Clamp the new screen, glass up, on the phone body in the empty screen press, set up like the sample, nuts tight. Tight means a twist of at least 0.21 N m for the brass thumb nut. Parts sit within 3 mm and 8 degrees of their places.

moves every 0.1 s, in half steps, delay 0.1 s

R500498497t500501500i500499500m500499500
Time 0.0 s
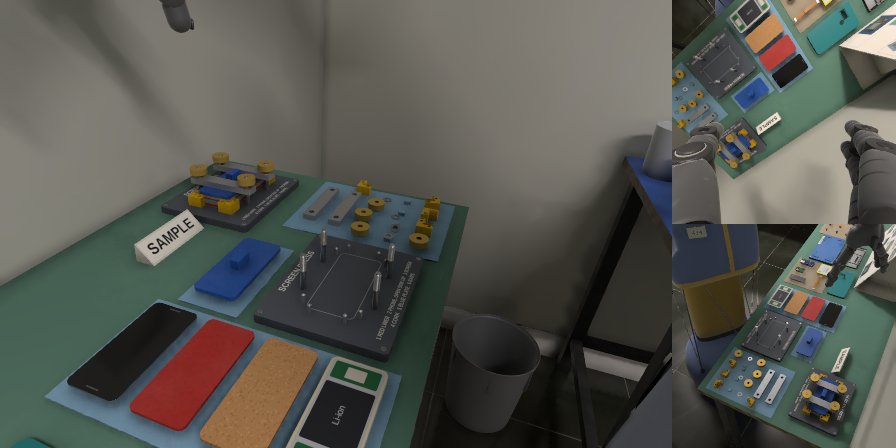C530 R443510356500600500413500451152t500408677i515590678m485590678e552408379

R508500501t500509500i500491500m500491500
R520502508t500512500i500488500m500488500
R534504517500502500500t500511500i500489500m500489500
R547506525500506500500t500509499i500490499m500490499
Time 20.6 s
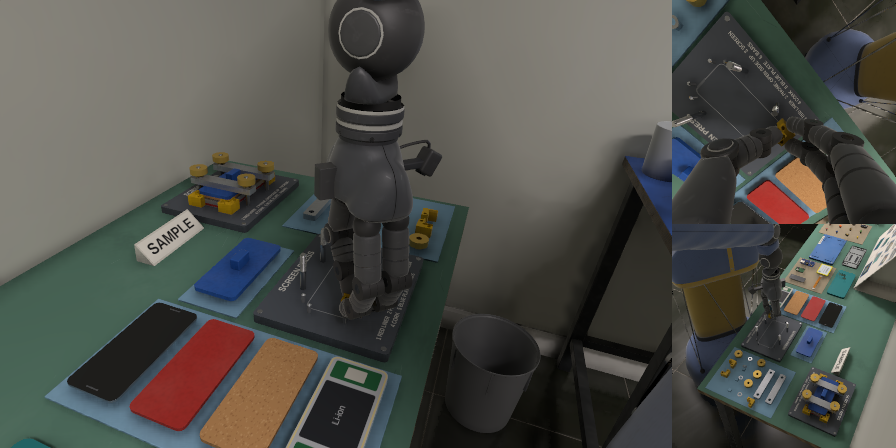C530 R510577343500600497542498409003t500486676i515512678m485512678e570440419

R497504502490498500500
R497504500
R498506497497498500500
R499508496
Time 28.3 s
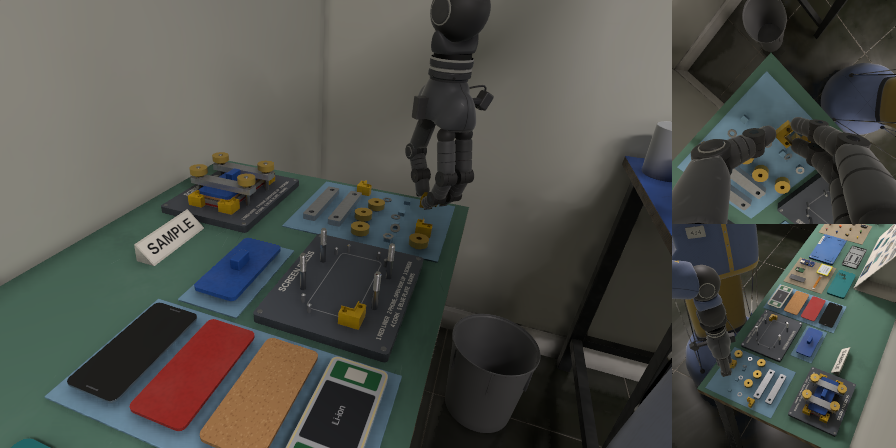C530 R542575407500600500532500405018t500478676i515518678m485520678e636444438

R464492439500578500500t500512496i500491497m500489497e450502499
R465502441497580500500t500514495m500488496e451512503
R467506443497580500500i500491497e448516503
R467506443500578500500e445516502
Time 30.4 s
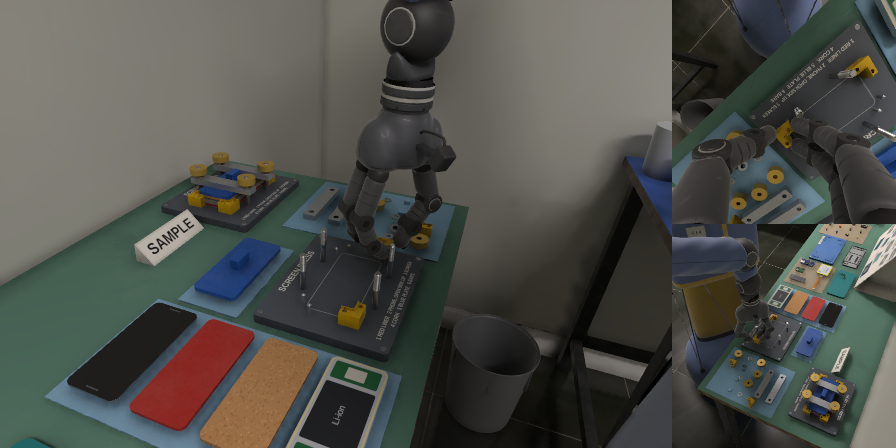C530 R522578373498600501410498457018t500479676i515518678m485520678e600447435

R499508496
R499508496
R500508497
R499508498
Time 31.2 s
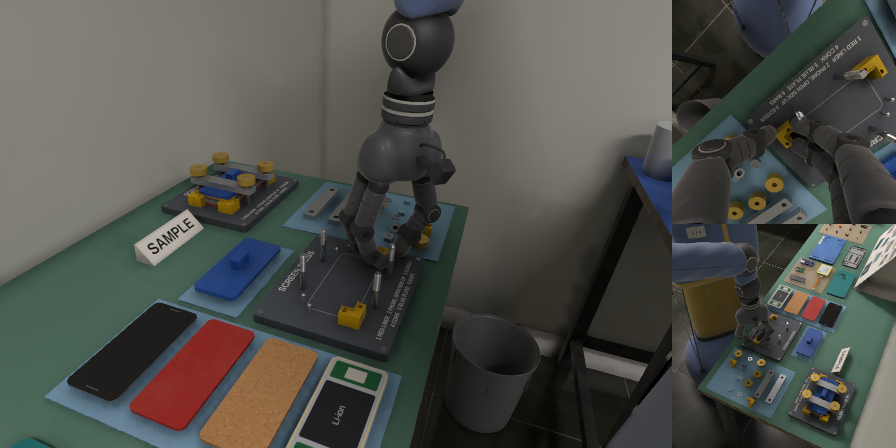C530 R523581373498600500410498457018t500479676i515518678m485520678e599450436

hold
R499504498t500510496i500493497m500490496
Rt500504499i500497499m500496499
Rt500499500i500501500m500501500
R499500498t500498500i500502500m500502500
R500490497t500497500i500503500m500503500
R499478498500498500500t500497500i500503500m500503500
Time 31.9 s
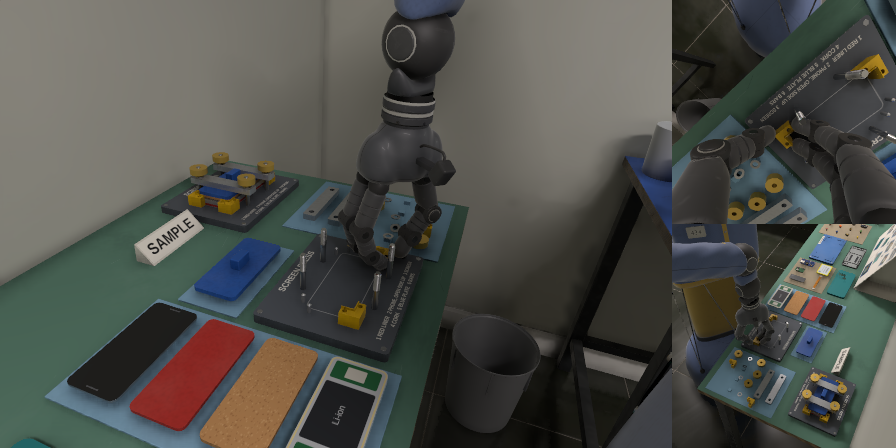C530 R523582373497600500410498457021t500477676i515519678m485522678e599451436

R498466511500488500500
R497462524500476500500t500499500i500503500
R495472538500454500500i500503500e536480499
R495486548502432499500t500499500e533486501
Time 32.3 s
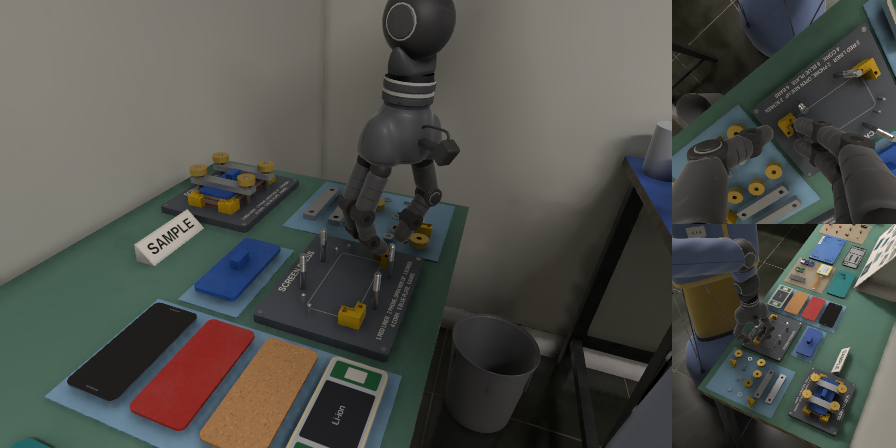C530 R522575377497600500416498445027t500474676i515523678m485525678e605446436

R493494552502420499500e530492504
R493498549500418500500e524496503
R494500546500418500500e521494502
R496500547503418500500e517494500
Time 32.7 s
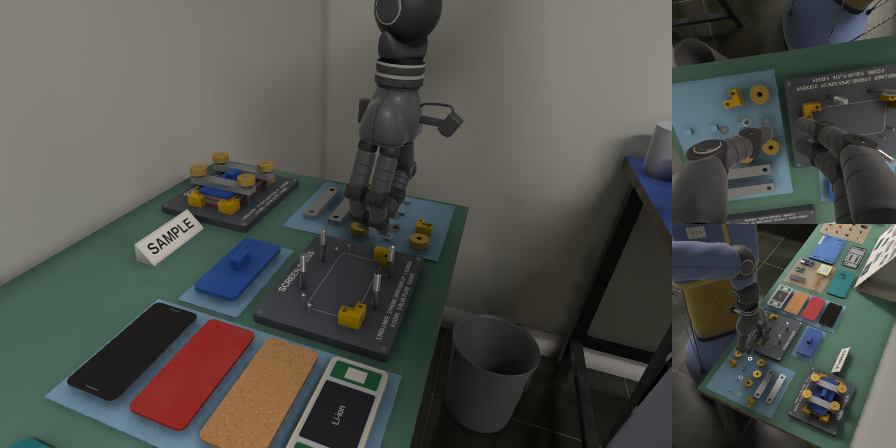C530 R521574388498600498460498408029t500474676i515525678m485525678e610444436

R496500547503418500500e513490498
R494500546503416500500
R492502547502416499500
R495502548502414499500e505492497
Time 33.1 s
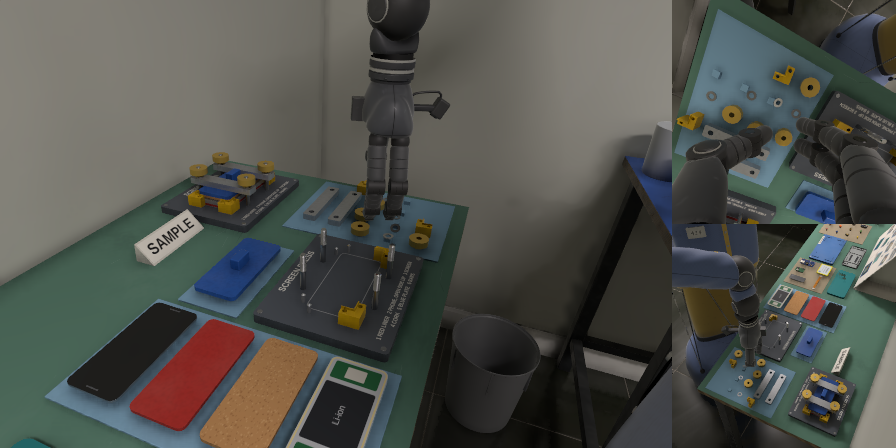C530 R520575398499600499521499402029t500473676i515525678m485525678e611442435

R495500548501414502500e505486494
R495500548501414502500e505484494
R495500548503414500500e501486494
R495502548503414500500e498488494
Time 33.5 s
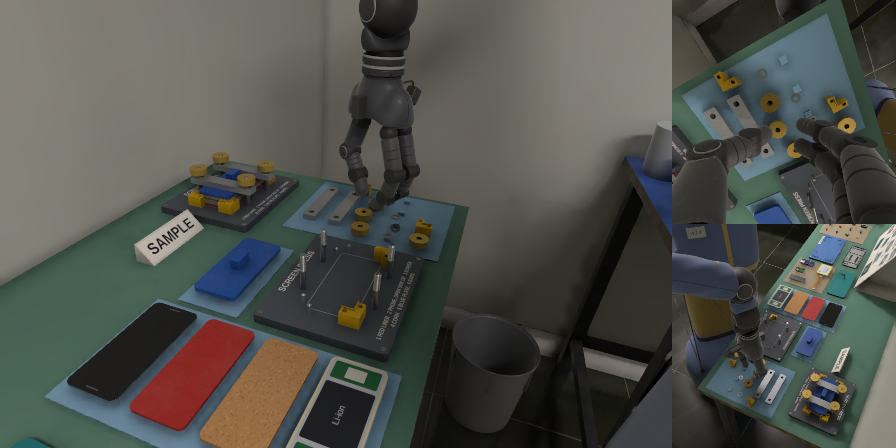C530 R519576409501600499575499433029t500473676i515525678m485525678e612438433

R493500549501414502500e498488494
R495500548501414502500e501488494
R496500550503414500500e497486492
R496500552501416502500e494488492
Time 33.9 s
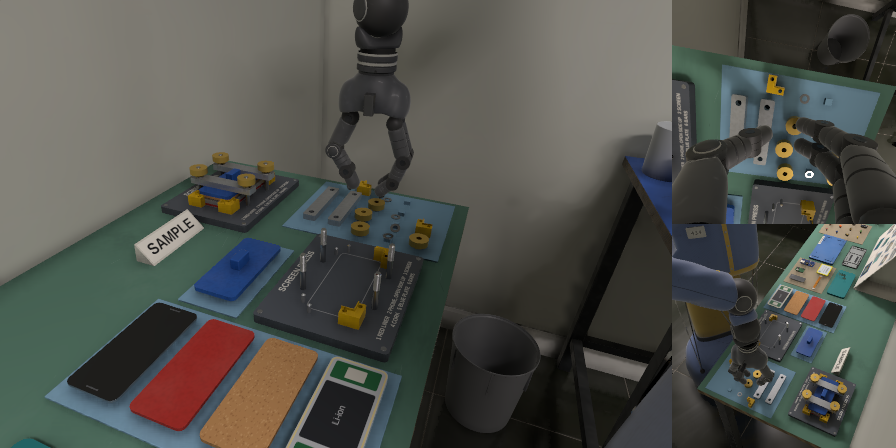C530 R518576420501600499600499491029t500473676i515525678m485525678e611435431

R495502555501426502500e498494497
R495500548502450503500e506514508
R497500537503474500500e514532520
R498500518e510530517
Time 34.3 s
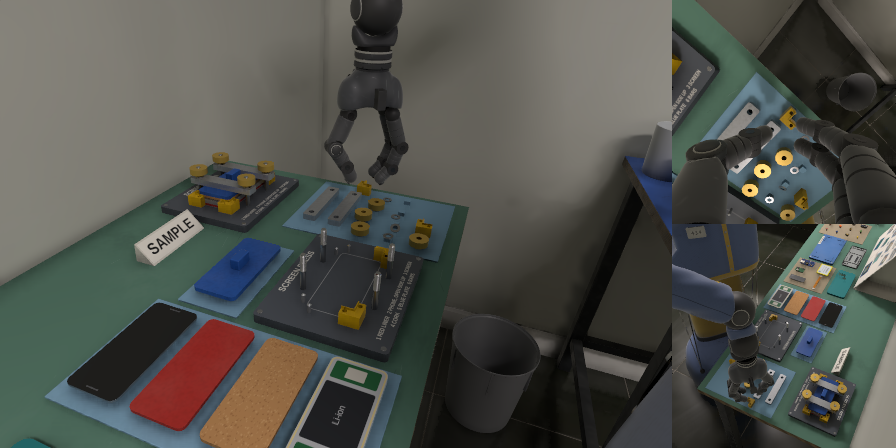C530 R517577431500600500593500536029t500473676i515525678m485525678e612436432

Re503514508
hold
R499496496
R499498498500500500500
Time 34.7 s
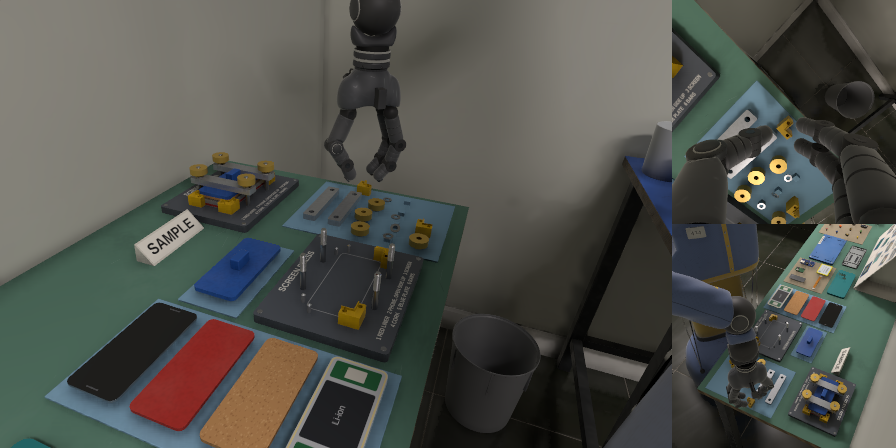C530 R517577433500600501593500538029t500473676i515525678m485525678e612437433

R500500503
R498504504
R498510501e504522512
R499514498e504532517
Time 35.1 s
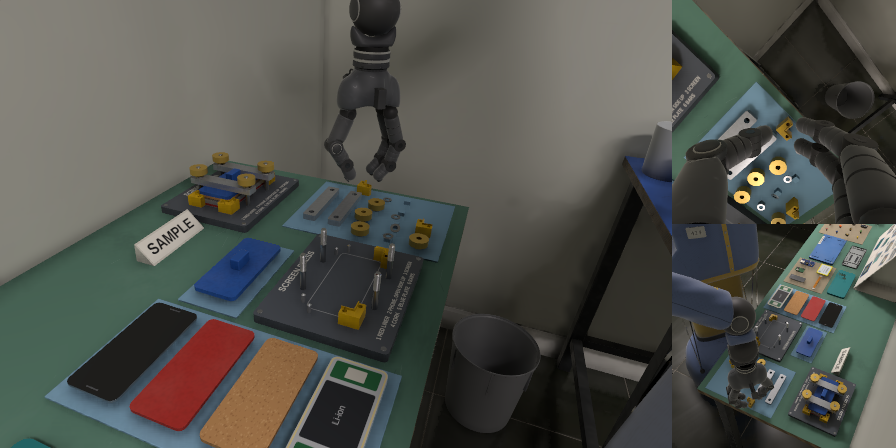C530 R517578434500600500593500538029t500473676i515525678m485525678e613439434

R500516497e506536518
R500516497e504536517
R499512498
R498508497
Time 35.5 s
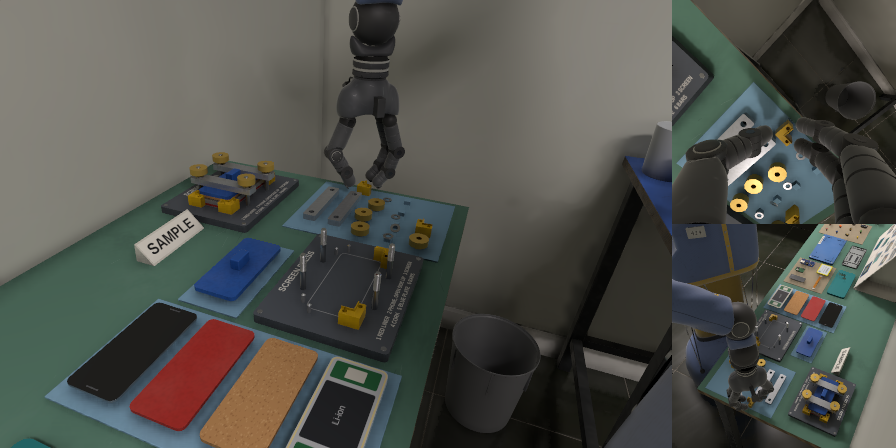C530 R517582434500600500593500538029t500473676i515525678m485525678e613445437

R499502496
R503500493
R503498493
R500496493
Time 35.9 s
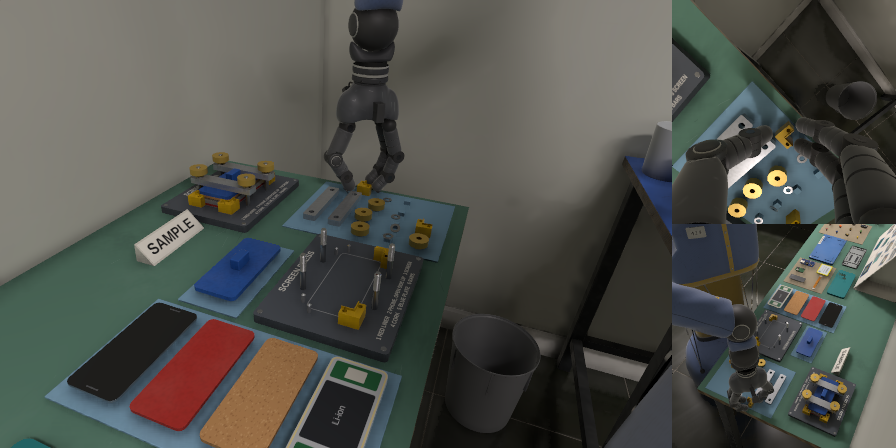C530 R517583434500600500593500538029t500473676i515525678m485525678e613445437

Rt500500501
hold
R500498497
hold
hold
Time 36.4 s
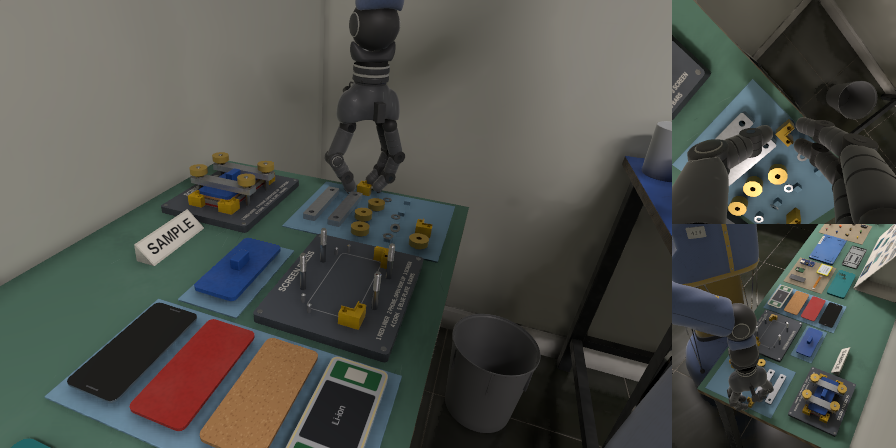C530 R517583433500600500593500538029t500474677i515525678m485525678e613445437

hold
Rt500506500i500496501m500495500
hold
R502498499t500506500i500495500m500495500
Rt500501500i500494500m500499500
Rt500504499i500497499m500497499
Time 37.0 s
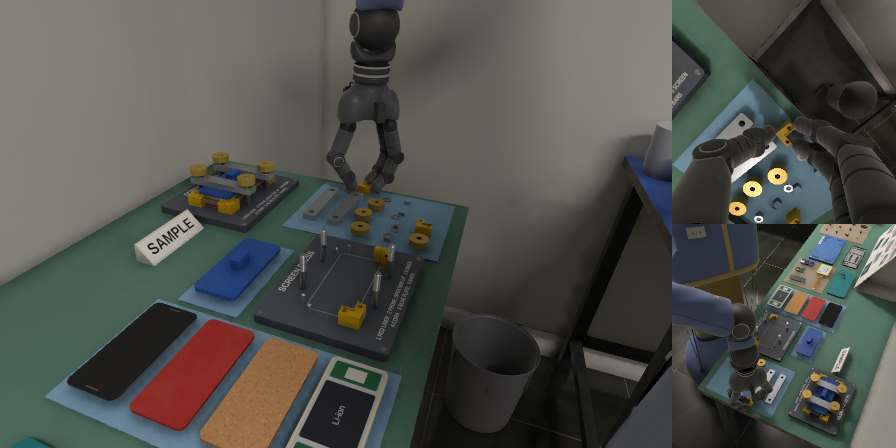C530 R518583433500600500593500538021t500478677i515522679m485522678e614445437

Rt500509497i500494498m500493498
Rt500515494i500491496m500489496
Rt500516494i500489496m500488496
R498492497t500514495i500490497m500489497
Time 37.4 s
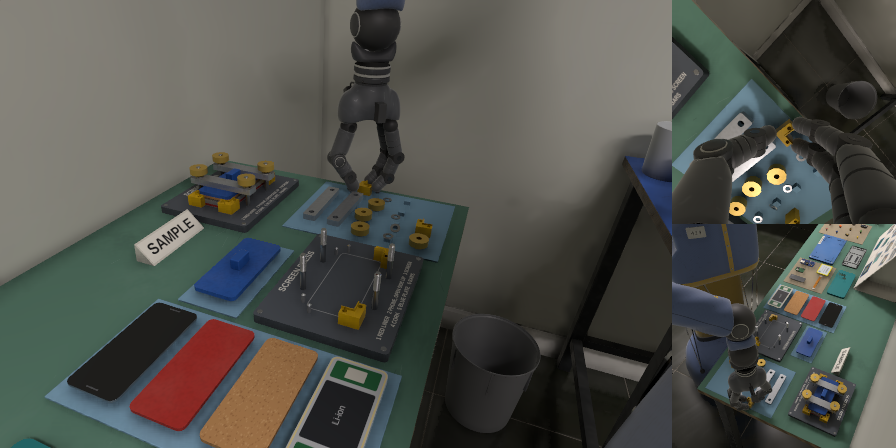C530 R518583433500600500593500538019t500479677i515520678m485521678e614445437

R499482496t500511496i500492497m500491497
R498470487500506500500
R496464473500516500500
R490468455500534500500
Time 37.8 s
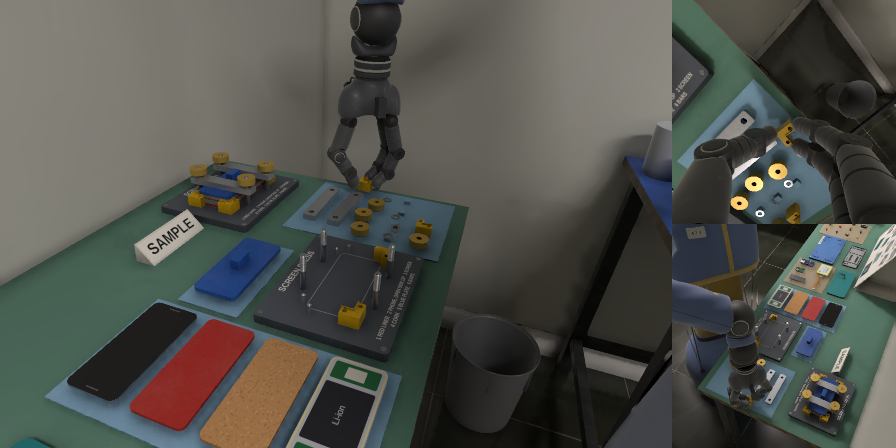C530 R517579432500600500594500535018t500480677i515520678m485521678e615443436

R485476434500554500500i500491497m500490497
R483488421500568500500t500513495i500490497m500489496e478510501
R483496414500574500500t500514495i500489497m500488496e471514501
R482500412499576498500t500515494i500488496e468520503
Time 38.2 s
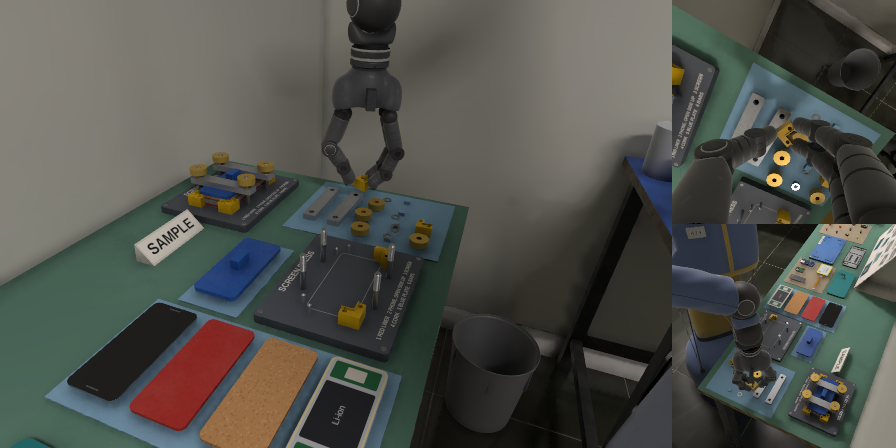C530 R515575418500600501600501494018t500480677i515520678m485520678e611444436

R483502414499578498500e463524504
R484502416500578500500e462522502
R484502416500576500500e461522501
R483502414498574501500e459522497
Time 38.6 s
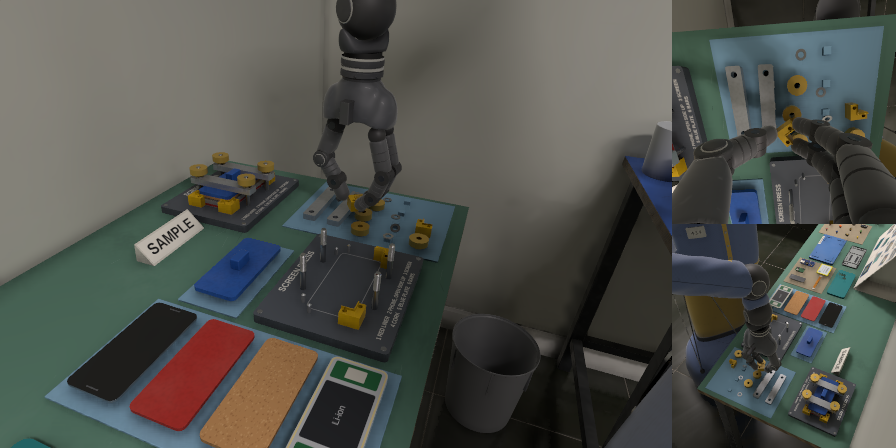C530 R511576400500600501581501441018t500480676i515520678m485520678e602448436

R484502418498568501500e458520496
R486502429499554498500e458516496
R488500442499538498500e465514496
R491500457500520500500e475510496
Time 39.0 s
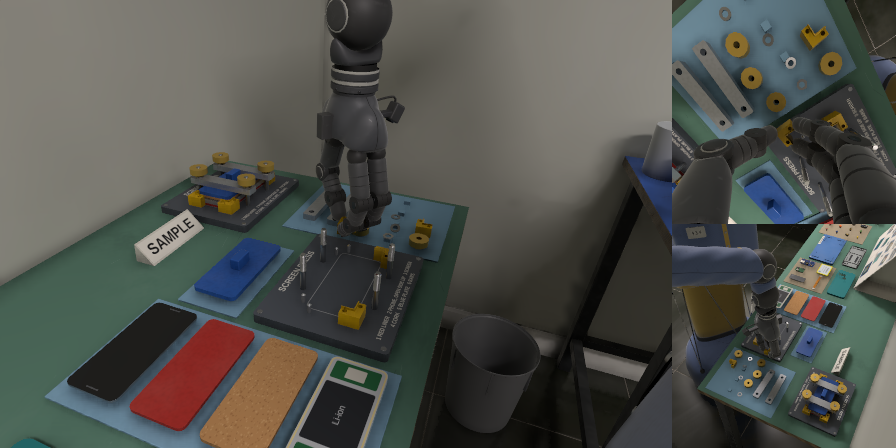C530 R508577384500600501547501412018t500480676i515520678m485520678e592450434

R494500470498508501500e486506498
R497498485t500511496i500491497m500490497e497502500
Rt500510496m500491497e505506504
hold
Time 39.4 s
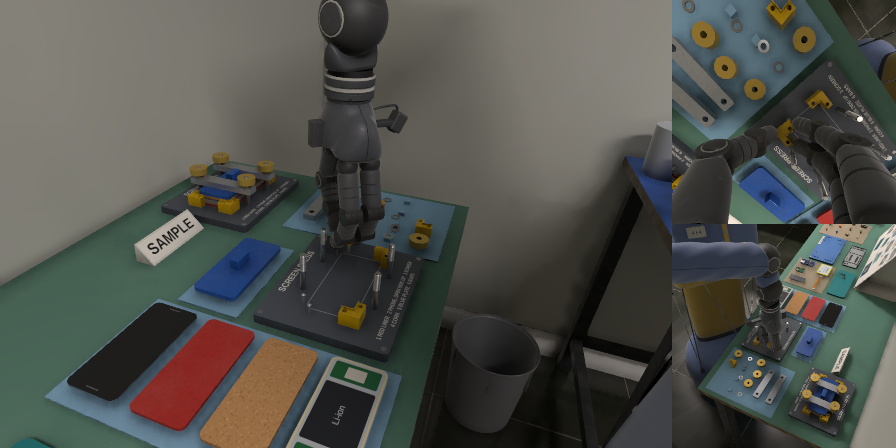C530 R507577379500600500541501409018t500480677i515520678m485520678e591450433

Ri500492497
hold
R500500497500496500500
R500502497499492498500
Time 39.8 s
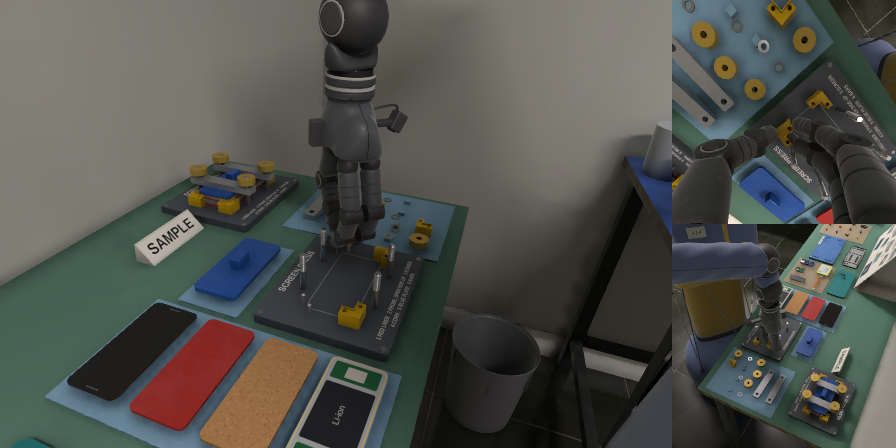C530 R507577379500600500542500409018t500479676i515520678m485520678e591451434

R499502498497490500500
R499502498497492500500
R500504500
R499506498
